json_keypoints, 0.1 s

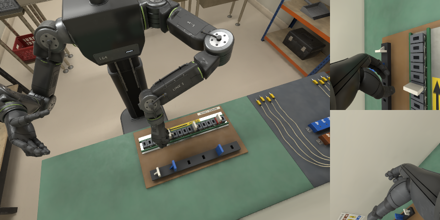R 484 -219 397, 36 93 9, 89 -32 -32, 81, tips 13 -10 103, 18 89 104, 3 90 105, -11 90 102, -24 88 86. L 497 92 120, 5 50 -86, -78 56 29, 25, tips 13 -20 105, 20 -58 105, 5 -58 105, -8 -34 54, -18 -34 49. Base. Camera 734 46 751, -50 11 -86, 31 95 -5
{"right": {"points": [440.0, -330.4, 386.7, 439.0, -203.0, 413.0, 528.6, -235.3, 380.8], "thumb": [12.5, -10.4, 103.3], "index": [17.8, 89.0, 104.3], "middle": [3.3, 89.6, 105.3], "ring": [-10.6, 89.9, 102.2], "little": [-23.6, 87.9, 85.8]}, "left": {"points": [491.1, 31.5, 223.6, 479.1, 104.6, 126.5, 514.2, 79.5, 113.7], "thumb": [12.8, -20.3, 104.8], "index": [19.6, -58.2, 105.3], "middle": [5.5, -57.8, 104.8], "ring": [-8.4, -33.5, 54.3], "little": [-18.5, -33.7, 48.5]}, "base": [0.0, 0.0, 0.000]}

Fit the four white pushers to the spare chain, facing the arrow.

{"right": {"points": [440.0, -330.5, 386.6, 438.8, -203.1, 412.9, 528.5, -235.3, 380.7]}, "left": {"points": [547.3, 31.2, 231.1, 499.9, 79.4, 129.4, 541.9, 71.9, 116.1], "thumb": [12.4, -20.4, 104.7], "index": [19.5, -58.3, 105.2], "middle": [5.5, -57.3, 104.7], "ring": [-8.4, -33.5, 55.1], "little": [-18.3, -34.0, 49.0]}, "base": [-0.2, 0.1, 0.000]}
